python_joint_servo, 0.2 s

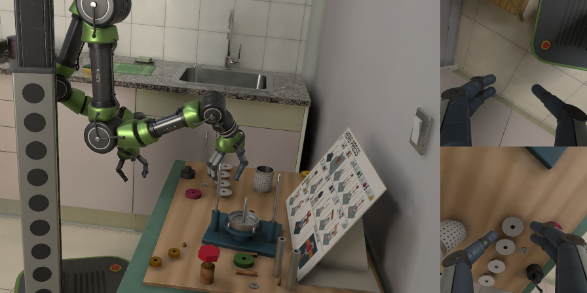R joints 27 -5 123 23 -86 146, 436 -355 895, -2 0 -100, -98 -20 2, 53, tips 0 -36 145, 12 35 146, -12 35 146. L joints 3 -29 100 0 -97 0, 232 228 640, 25 1 -97, -97 -5 -25, 59, tips 0 39 145, 12 -37 146, -12 -37 146. Torso joints 627. Base. Camera 5 -1633 1500, 28 89 -35, 96 -27 9
right.servo_j([0.471, -0.083, 2.142, 0.405, -1.505, 2.556])
right.gripper.move(0.053)
right.move_thumb(0.000, -0.036, 0.145)
right.move_index(0.012, 0.035, 0.146)
right.move_middle(-0.012, 0.035, 0.146)
left.servo_j([0.044, -0.499, 1.738, -0.001, -1.688, 0.004])
left.gripper.move(0.059)
left.move_thumb(0.000, 0.039, 0.145)
left.move_index(0.012, -0.037, 0.146)
left.move_middle(-0.012, -0.037, 0.146)
torso.move(0.627)
base.move(0.000, 0.000, 0.000)

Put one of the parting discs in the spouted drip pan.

right.servo_j([0.446, -0.106, 2.126, 0.398, -1.460, 2.563])
left.gripper.move(0.060)
left.move_index(0.012, -0.038, 0.147)
left.move_middle(-0.012, -0.038, 0.147)
